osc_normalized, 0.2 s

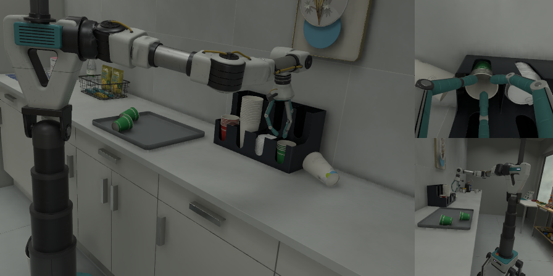R 223 -815 1048, 13 -14 -98, 94 33 8, 25, tips 0 -19 200, 16 9 199, -16 9 200. Base. Camera -1255 -539 1486, 95 0 -31, 3 -100 8

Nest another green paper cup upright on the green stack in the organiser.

[0.098, 0.200, 0.119, -0.006, 0.103, 0.417, 0.66, 0.000, 0.000, 0.000, 0.000, 0.000, 0.000, 0.000, 0.000, 0.000, 0.000, 0.000, 0.000]
